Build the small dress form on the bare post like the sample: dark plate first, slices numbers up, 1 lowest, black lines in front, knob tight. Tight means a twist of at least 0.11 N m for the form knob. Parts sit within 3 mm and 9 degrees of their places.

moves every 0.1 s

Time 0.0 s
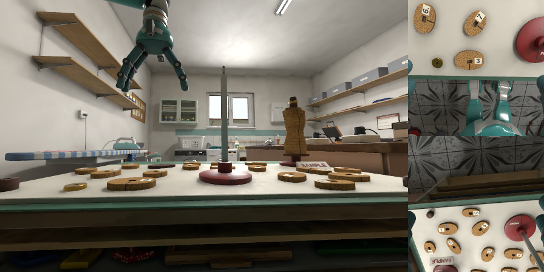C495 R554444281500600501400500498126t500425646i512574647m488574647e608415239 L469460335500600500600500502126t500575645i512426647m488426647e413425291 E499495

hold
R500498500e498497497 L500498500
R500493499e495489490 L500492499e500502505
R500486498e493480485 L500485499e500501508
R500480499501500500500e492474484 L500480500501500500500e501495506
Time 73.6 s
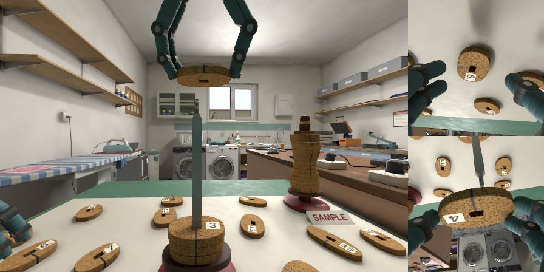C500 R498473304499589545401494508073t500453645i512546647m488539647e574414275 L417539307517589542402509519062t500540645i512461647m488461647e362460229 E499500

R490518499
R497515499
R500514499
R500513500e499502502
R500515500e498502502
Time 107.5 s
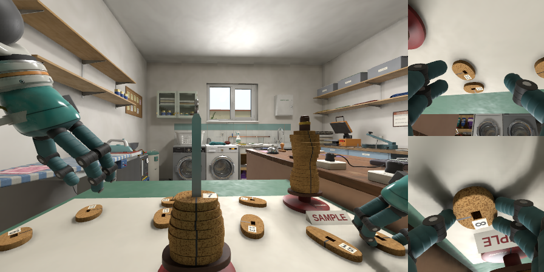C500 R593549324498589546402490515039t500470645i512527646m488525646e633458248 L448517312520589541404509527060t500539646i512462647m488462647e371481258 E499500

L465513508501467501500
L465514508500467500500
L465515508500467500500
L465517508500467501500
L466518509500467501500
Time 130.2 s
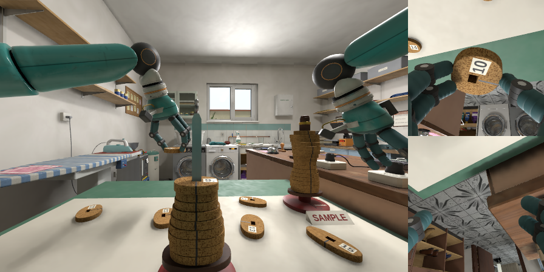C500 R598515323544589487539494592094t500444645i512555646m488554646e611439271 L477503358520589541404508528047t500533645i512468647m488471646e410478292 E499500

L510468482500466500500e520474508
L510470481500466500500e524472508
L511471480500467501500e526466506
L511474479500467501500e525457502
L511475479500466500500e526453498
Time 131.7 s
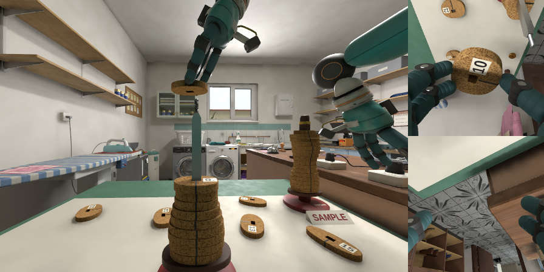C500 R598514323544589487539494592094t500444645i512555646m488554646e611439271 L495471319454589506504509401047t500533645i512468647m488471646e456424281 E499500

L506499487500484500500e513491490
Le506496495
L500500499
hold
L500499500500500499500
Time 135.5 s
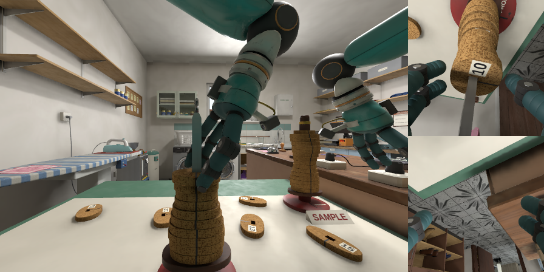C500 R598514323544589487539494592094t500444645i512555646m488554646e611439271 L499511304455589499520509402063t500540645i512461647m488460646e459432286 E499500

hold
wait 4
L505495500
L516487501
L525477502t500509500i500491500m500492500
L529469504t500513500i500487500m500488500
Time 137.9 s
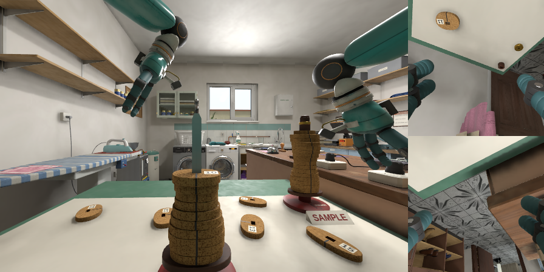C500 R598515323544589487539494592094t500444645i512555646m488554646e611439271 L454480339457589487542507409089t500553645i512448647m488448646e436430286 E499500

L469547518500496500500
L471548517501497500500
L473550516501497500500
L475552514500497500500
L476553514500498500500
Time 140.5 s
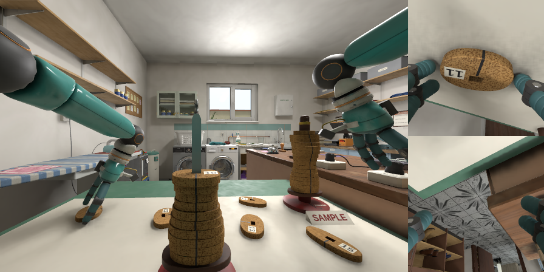C500 R598515323544589487539494592094t500444645i512555646m488554646e611439271 L418550354459589480556507417082t500550645i512450647m488452646e426473297 E499500

Li500510500m500505500
Lt500505500i500501500m500500501
Lt500502500i500504500m500501500
Lt500498500i500506500m500504500
Lt500495500i500507500m500506499
Lt500492500i500510500m500508499
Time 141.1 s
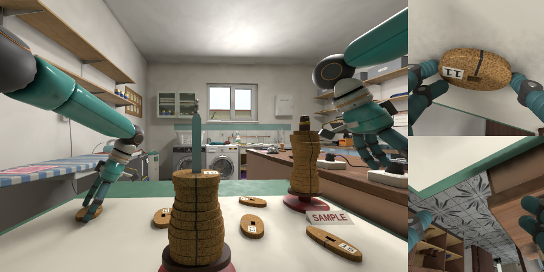C500 R598515323544589487539494592094t500444645i512555646m488554646e611439271 L418550354459589480556507417069t500545645i512454646m488463646e426473297 E499500

Lt500491500i500511500m500507500
Li500512500m500506500
Lt500491499
hold
L500498499
L500490500
L505478497500504500500
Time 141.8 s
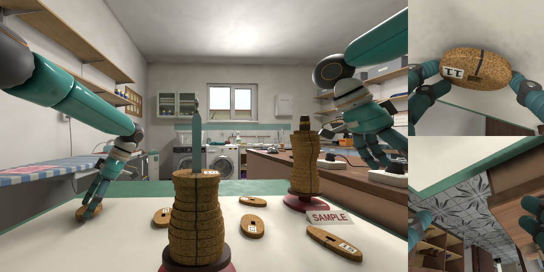C500 R598515323544589487539494592094t500444645i512555646m488554646e611439271 L418547354459589480555507417067t500544645i512455647m488465647e426471297 E499500

L514468489500512500500e486460494
L522462482499519500500e485450489
L529462477499524500500e487451486
L534462474499528499500e488454483
L536461472499530499500e490457482
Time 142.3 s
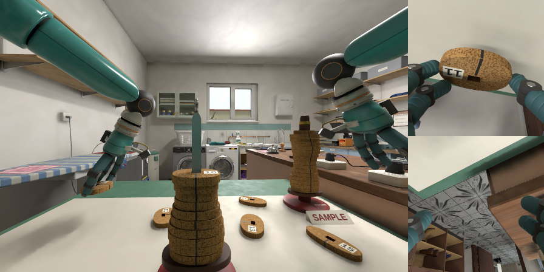C500 R598514323544589487539494592094t500444645i512555646m488554646e611439271 L431528345455589497521507402067t500544645i512455647m488465647e418447291 E499500

L537460471499531500500e494461481
L537461471499532500500
L537459471499532500500
L537458471499532500500
L536460471498531500500
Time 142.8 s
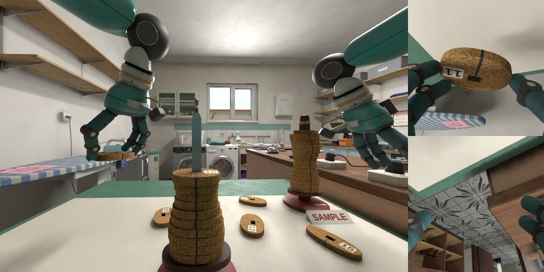C500 R598514323544589487539494592094t500444645i512555646m488554646e611439271 L454503328462589526455507411067t500544645i512455647m488465647e415428280 E499500

L536460472498531499500e498475480
L536460472499532499500
L537460472499532500500
L536460473499531500500
L536460473499531499500e495494491
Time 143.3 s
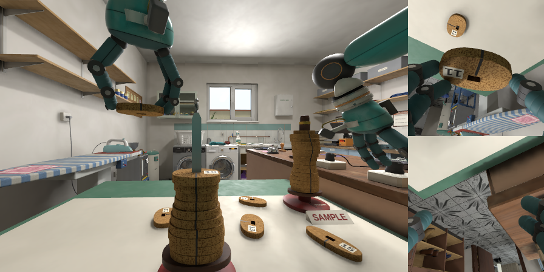C500 R598514323544589487539494592094t500444645i512555646m488554646e611439271 L472483314481589541415506447067t500544645i512455647m488465647e413416270 E499500

L534462474499530499500e496498496
L528468479499525500500e500502502
L521476485500519500500e501501502
L511490492
L503497498500502499500
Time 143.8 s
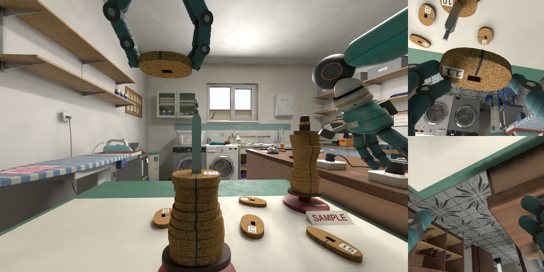C500 R598515323544589487539494592094t500444645i512555646m488554646e611439271 L486469303499589546401506485067t500544645i512455647m488465647e413416269 E499500

hold
hold
hold
L512504501500498500500
L524508501500497500500
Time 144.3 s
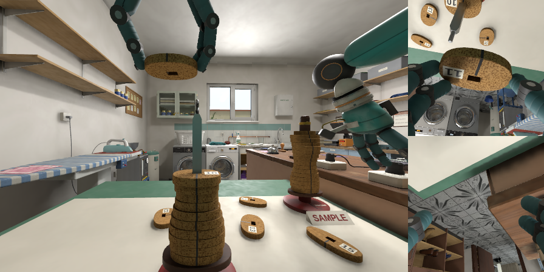C500 R598515323544589487539494592094t500444645i512555646m488554646e611439271 L490470304498589545402507483067t500544645i512455647m488465647e415416270 E499500

L526513501500497501500
L521516501500497500500
L512517500
L505515500
L501514500
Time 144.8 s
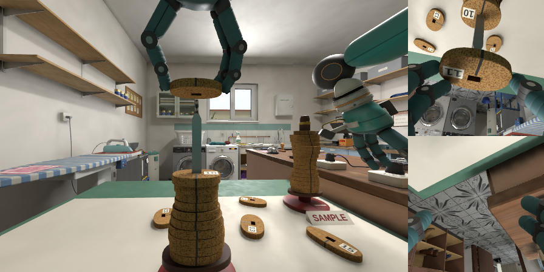C500 R598515323544589487539494592094t500444645i512555646m488554646e611439271 L497478304497589545402507480067t500544645i512455647m488465647e425417275 E499500

L500513500
L500515500e502502502
L500518500
L500518500
L500518500
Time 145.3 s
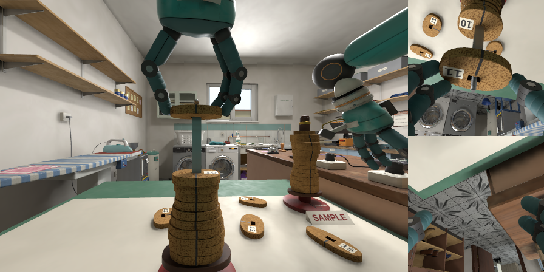C500 R598515323544589487539494592094t500444645i512555646m488554646e611439271 L497487304497589545402507480066t500544645i512455647m488466647e426419277 E499500

L500523500
L500530500
L500535500
L500535500e508512510
L499527500
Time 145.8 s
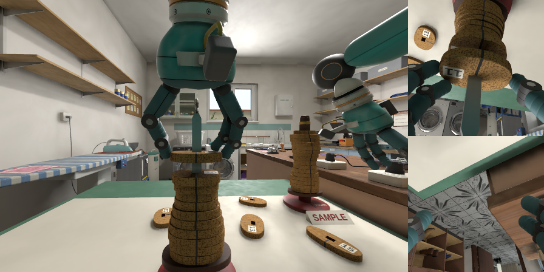C500 R598515323544589487539494592094t500444645i512555646m488554646e611439271 L497502304497589545402507480066t500544645i512455647m488466647e429426283 E499500

L499518500
L500509499
hold
hold
L500502500
L500503500
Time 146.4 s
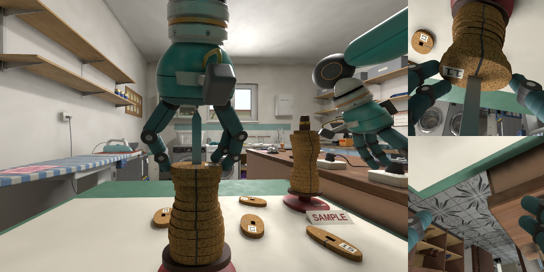C500 R598514323544589487539494592094t500444645i512555646m488554646e611439271 L497507304497589545402507480066t500544645i512455647m488466647e430428284 E499500

L500503500
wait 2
Lt500495500i500505500m500503499
Lt500499500i500500501m500500501
Lt500501500i500498500m500498500
Lt500503500i500497500m500497500
Lt500504500i500497500m500495500
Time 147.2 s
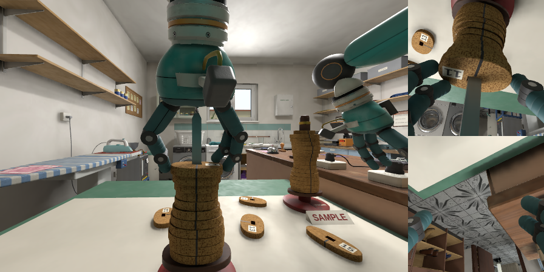C500 R598515323544589487539494592094t500444645i512555646m488554646e611439271 L497507304497589546402507480070t500546645i512453647m488465646e430428285 E499500

Lt500508500i500493500m500486500
Lt500505500i500495499m500480500
Lt500503500i500499499m500480499
Lm500493500
Li500501500m500501500
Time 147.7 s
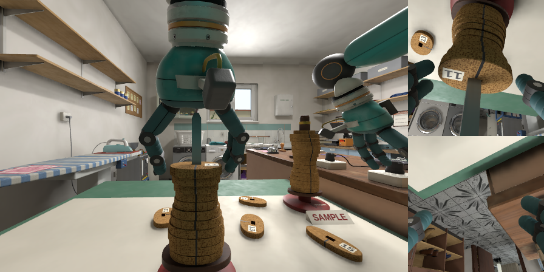C500 R598514323544589487539494592094t500444645i512555646m488554646e611439271 L497508304497589545402507480088t500552645i512449646m488445646e430428285 E499500

hold
Lm500503500
hold
hold
L500495494
L501486484
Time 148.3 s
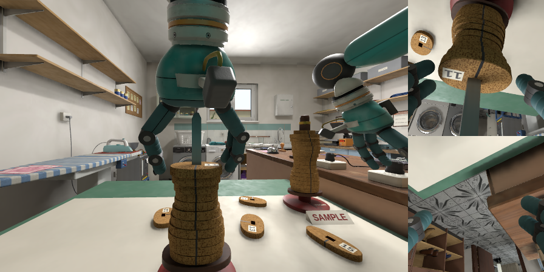C500 R598514323544589487539494592094t500444645i512555646m488554646e611439271 L497507303497589545402507480086t500552645i512449646m488449646e430427284 E499500

L502476476500499500500t500503500i500497500m500497500
L502468471500497500500
L500459483500492501500e501475481
L496451505500485501500e499478481
L494448523500479500500e499484485
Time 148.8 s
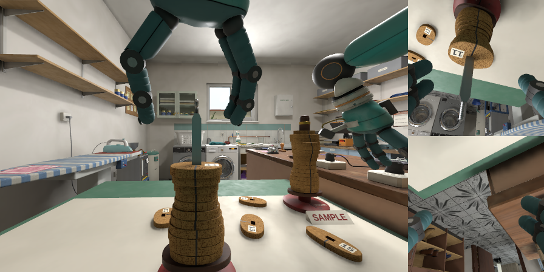C500 R598514323544589487539494592094t500444645i512555646m488554646e611439271 L497487295491589545405506468091t500555645i512447646m488446646e431416276 E499500

L492449531500476500500e505488489
L491457535500472501500e513491494
L491468538500469501500e520496500
L490486541501467501500e523504506
L489506542501467501500e523512512
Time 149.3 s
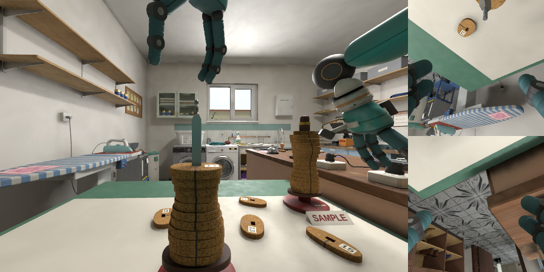C500 R598515323544589487539494592094t500444645i512555646m488554646e611439271 L492468314469589533436506424092t500555645i512447646m488446646e438414274 E499500

L489524540501468501500
L490538537501471501500
L491549533501474500500
L492553529502478500500e515532521
L493555525501481500500e513533518
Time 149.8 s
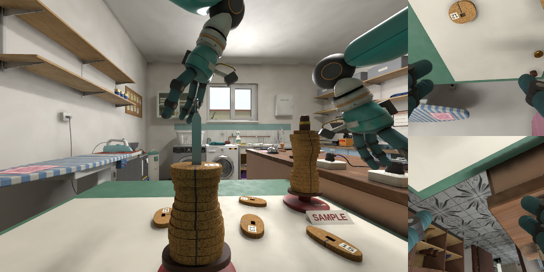C500 R598515323544589487539494592094t500444645i512555646m488554646e611439271 L486489333456589512484506401092t500555645i512447646m488446646e449429286 E499500

L494556522501483500500e514536518
L494557520501484500500e513538516
L495556518501485500500
L495559516500487500500
L496556517501488500500
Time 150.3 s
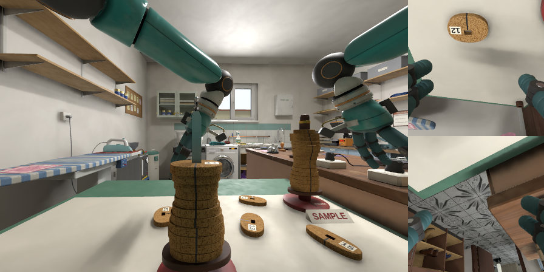C500 R598514323544589487539494592094t500444645i512555646m488554646e611439271 L483517343454589500512506401092t500555645i512447646m488446646e457450294 E499500

L496553514501489500500
L497543511501491500500
L498528507501495500500
L499512503500498500500
hold
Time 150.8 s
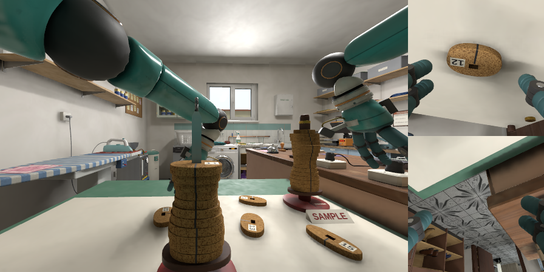C500 R598514323544589487539494592094t500444645i512555646m488554646e611439271 L481539349455589492528506404092t500555645i512447646m488446646e463469296 E499500

hold
hold
L492508500501499500500e494498501
L484516498501497500500
L483520498500496500500
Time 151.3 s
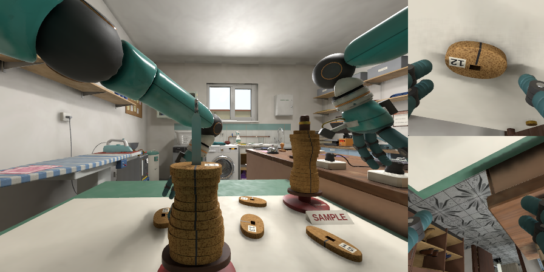C500 R598514323544589487539494592094t500444645i512555646m488554646e611439271 L476544348455589492531507405092t500555645i512447646m488446646e460469296 E499500

L487520498499497500500
L493515500
L497511500
hold
hold
Lt500494500i500505500m500505500
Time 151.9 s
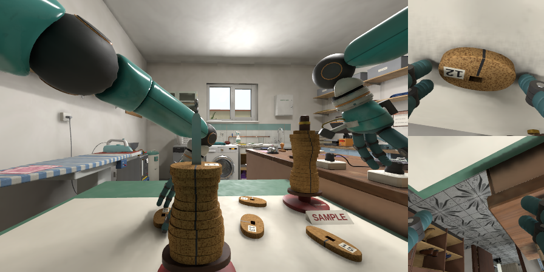C500 R598514323544589487539494592094t500444645i512555646m488554646e611439271 L474549348455589490533506406092t500555645i512446646m488446646e458473297 E499500

Lt500486500i500513500m500513500
Lm500513500
L500503500t500490500i500512500m500506500
Lt500502500i500501500
Li500504500m500501500
Lt500499500i500506500m500504500
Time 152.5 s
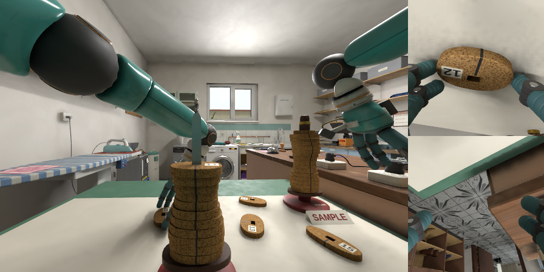C500 R598514323544589487539494592094t500444645i512555646m488554646e611439271 L474549348455589491533507406075t500546645i512453646m488458646e458473297 E499500

Lt500496501i500508501m500506500
Li500507501
L501503499500500499500t500491500i500512500m500508500
hold
hold
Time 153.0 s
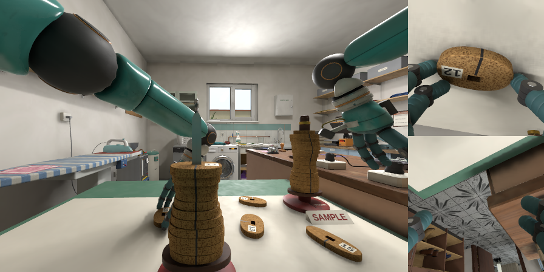C500 R598514323544589487539494592094t500444645i512555646m488554646e611439271 L474549348456589491533507406070t500546646i512453646m488464646e458473297 E499500

hold
L500496499
L500487499
L501471498500504500500
L502458495500509500500e490460498
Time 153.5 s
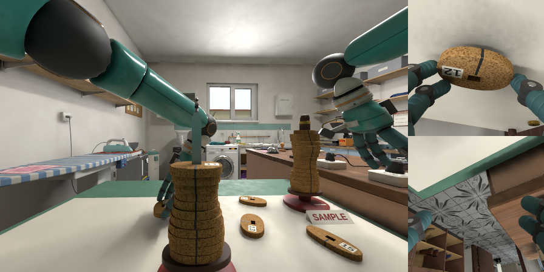C500 R598514323544589487539494592094t500444645i512555646m488554646e611439271 L474543348456589492531506405069t500545646i512454646m488465647e455468297 E499500

L502449492500515500500
L503445489499520500500
L504444486499523500500
L504444485500524500500e480453486
L504445483499525500500e481455482
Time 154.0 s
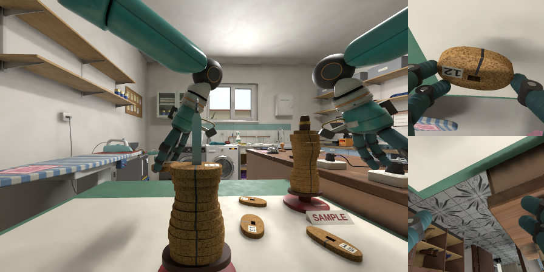C500 R598515323544589487539494592094t500444645i512555646m488554646e611439271 L476511341456589512488507401069t500545646i512454646m488465647e445441292 E499500

L505446480499526500500
L505447478499528500500
L506450475499530500500
L506454472499531500500e475470476
L507458470499531500500
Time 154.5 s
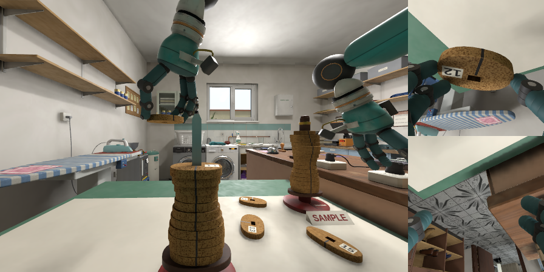C500 R598515323544589487539494592094t500444645i512555646m488554646e611439271 L480483327469589533436507423069t500545646i512454646m488465647e432422280 E499500

L508464468499532500500
L508470466499532500500
L507477465499532500500
L508483464499531500500
L507489469499526500500e479504494
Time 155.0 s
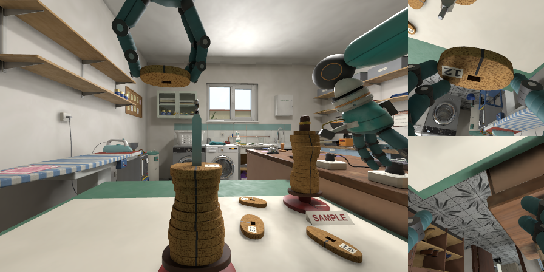C500 R598515323544589487539494592094t500444645i512555646m488554646e611439271 L484470310491589545405506468069t500545646i512454646m488465647e417415270 E499500

L505493476499519500500e484506498
L503498488499510500500
L502500496
hold
hold
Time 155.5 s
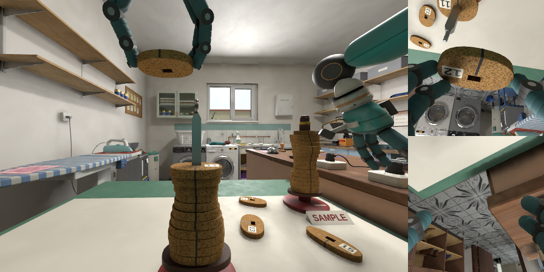C500 R598515323544589487539494592094t500444645i512555646m488554646e611439271 L486469303499589545401506486069t500545646i512454646m488465647e412417270 E499500

L511504501500498500500
L523508502500497500500
L526513502500497500500
L522516501501497500500
L513517500
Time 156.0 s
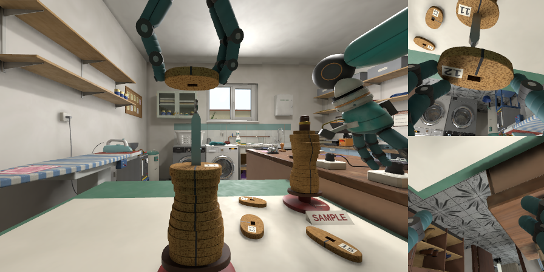C500 R598515323544589487539494592094t500444645i512555646m488554646e611439271 L496474304496589546402506481069t500545646i512454646m488465647e423417274 E499500

L505517500e506502504
L501515500500500499500
L501512499
L500514499
L500517500
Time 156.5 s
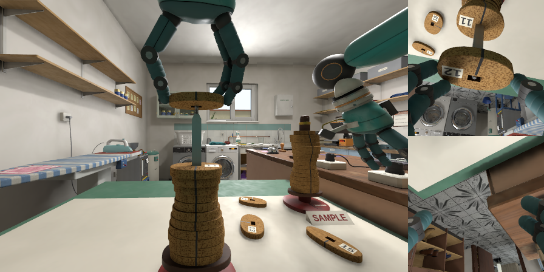C500 R598515323544589487539494592094t500444645i512555646m488554646e611439271 L497483304497589546402506481069t500545646i512454646m488465647e426418276 E499500

L500518500
L499518500
L499521500
L500525500e505508507
L500530500e507509508
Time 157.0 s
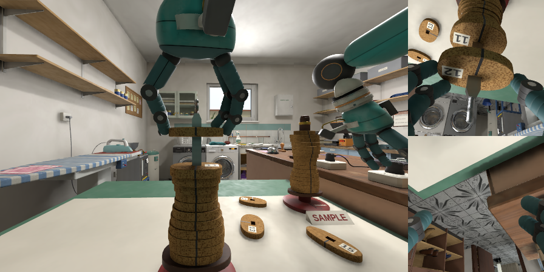C500 R598515323544589487539494592094t500444645i512555646m488554646e611439271 L497493304497589546402506481069t500545646i512454646m488465647e427423280 E499500

L500533499
L500527499
L500518500
L500509500
hold
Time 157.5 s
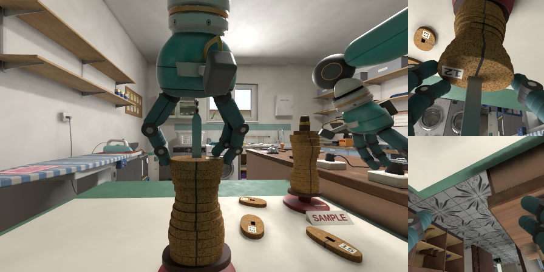C500 R598515323544589487539494592094t500444645i512555646m488554646e611439271 L498505304497588547402507481069t500546646i512454646m488465646e430427284 E499500

hold
hold
Lt500495500i500506500m500502500
Lt500499500i500500501m500500501
Lt500501500i500498500m500498500
Lt500503500i500497500m500497500
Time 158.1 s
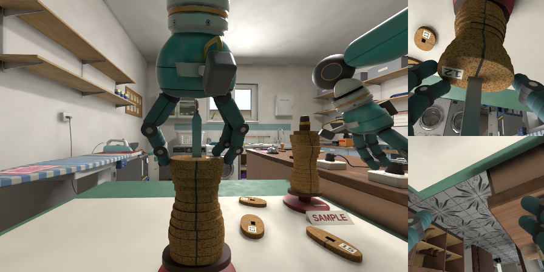C500 R598515323544589487539494592094t500444645i512555646m488554646e611439271 L498505304498588547402507481072t500547646i512452647m488465646e429427284 E499500

Lt500504500i500496499m500495500
Lt500508500i500493500m500486501
Lt500505500i500496500m500479501
Lm500477501
Lm500489500
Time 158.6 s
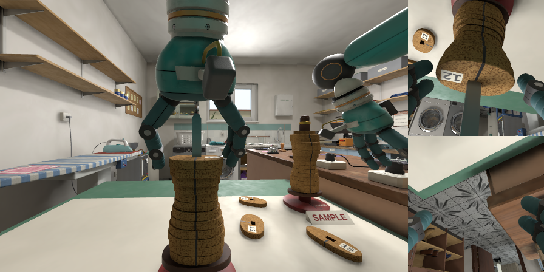C500 R598515323544589487539494592094t500444645i512555646m488554646e611439271 L497506304497589546402507481092t500554646i512447646m488444647e430428284 E499500

Lm500500499
Lm500504500
Lm500504500
R493503501500496500500t500509500i500491500m500491500
R480508502500488500500t500513500i500487500m500488500
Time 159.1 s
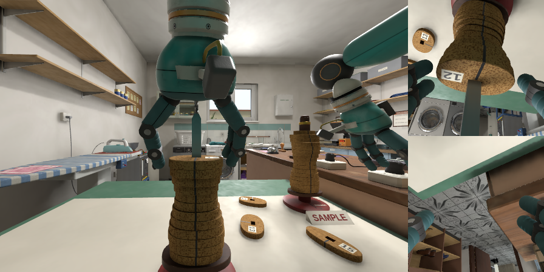C500 R597515323544589488537494593090t500446645i512553646m488553646e611439271 L497506304497589546402506481090t500554646i512447646m488447646e430428284 E499500

R466512503500479500500m500489500 L500495494
R455516503500472500500t500506500m500495500 L500487485
R449518503500469501500t500495500i500499500 L500478475t500493500i500509500m500509500
R448519504500468501500t500499500i500496500m500495500e478501518 L498470467t500489500i500512500m500512500e498477482
R449519504500467501500t500501500i500499500m500498500e476501517 L489463471498500500500i500512500m500512500e485477478
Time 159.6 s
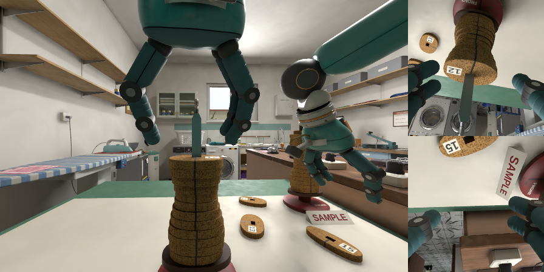C500 R570525326543589515481493598070t500454645i512541646m488541646e601440280 L497494292497589546402507481073t500546646i512456646m488456646e429421279 E499500

R449518504500467501500t500504500e476504517 L476458484496500501500t500493500i500512500m500512500
R448518504500468501500t500504500i500498500m500498500e476507517 L464457495494500501500t500496500i500512500m500512500
R448519505500468501500t500502500i500501500m500501500e476507516 L459459498493500500500t500495500i500512500m500512500
R449518505501468501500i500501500e477507515 L456462498494500500500t500491500i500505500m500505500
R450519504500468501500i500501500e478510514 L453467497493500500500t500488500i500504500m500504500
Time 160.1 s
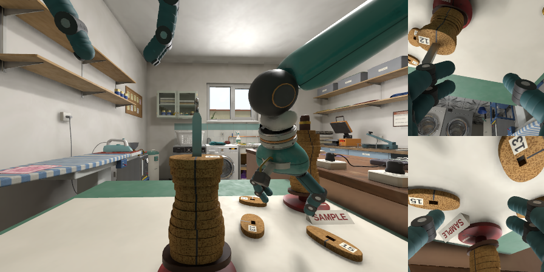C500 R544533329529589536432492573066t500457645i512541646m488541646e588443289 L479474288497593538402505481051t500538646i512470647m488470647e406417266 E499500

R455517504500471501500e481511512 L449476497492500500500t500497500i500503500m500503500
R463514504500476501500e485508508 L445486497492500500500t500497500i500502500m500502500e455520472
R476509502500484501500 L444497496492500500500t500497499e457523471
R490502501 L445507496493500500500t500493498i500503499m500503499e460525469
R499502500 L447521496493500501500t500498500i500501500m500501500
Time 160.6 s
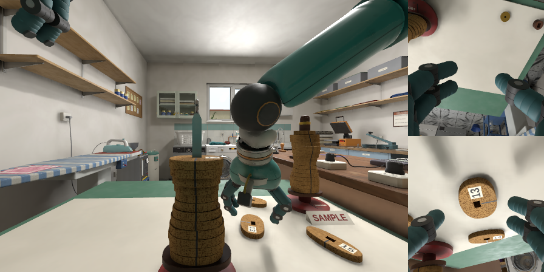C500 R527540330513589544410492544067t500457645i512541646m488541646e580447293 L446470286499597523402503481038t500528645i512473646m488473646e381429250 E499500

R501500501500500501500 L451529496493501500500i500499500m500499500
L455535497493501500500t500501501
L458539497494500500500i500499500m500499500
L462543497495500500500
L465546497496500500500
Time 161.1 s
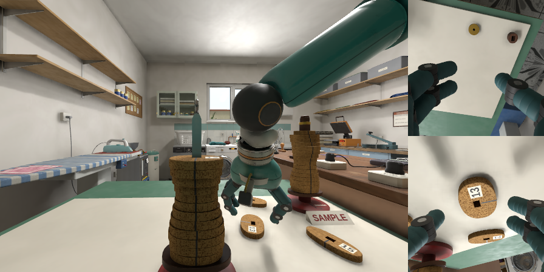C500 R527540330512589544410491544067t500457645i512541646m488541646e581447293 L422491284500599512402502482040t500529646i512472646m488472646e367445232 E499500

L468547497496500500500
R500500500 L470548497496500499500
L471550498496500499500
L472551498497500500500
L474551498497500500500e498508492
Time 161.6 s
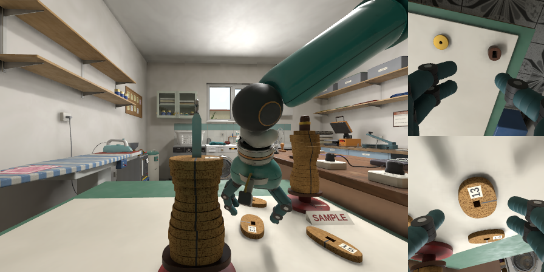C500 R527540330512589544410491544067t500457645i512541646m488541646e581447293 L406519283500600504402501482040t500529646i512472646m488472646e363451220 E499500

L475551498497501499500
L478546498498501499500
L482538498498500500500
L489525499
hold
